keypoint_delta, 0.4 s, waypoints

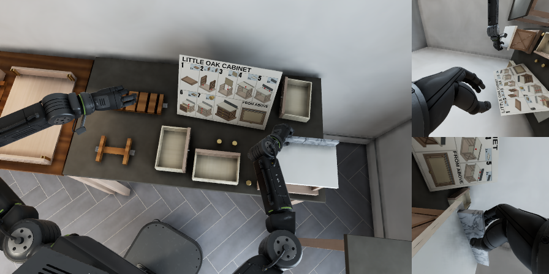R 310 965 337, 69 72 -3, 11 -7 99, 26, tips 13 20 105, 20 59 106, 5 58 105, -8 34 54, -18 33 49. L -241 779 405, 35 71 61, -93 35 12, 28, tips 13 -19 105, 20 -60 106, 5 -59 105, -8 -34 55, -18 -33 50. Base. Camera 2087, 1 94 33, 100 -1 0

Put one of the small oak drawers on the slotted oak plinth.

R499475500500501504499501495t500500500i500499500r500500500l500500501 L500500500504498499496501500t499499499i500500500m500500500r500500500l500500500 B500500500
